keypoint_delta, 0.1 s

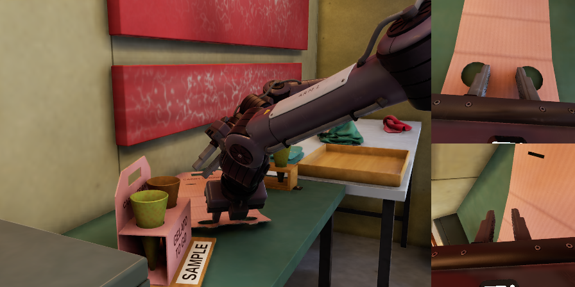R -38 260 986, -68 69 -27, 58 72 38, 26. L 21 318 808, -13 73 67, 98 0 20, 41. Base. Camera 334, 0 19 98, 100 1 0

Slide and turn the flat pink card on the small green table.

R500500500500500500500500500 L500501499494500500504500502 B500500500
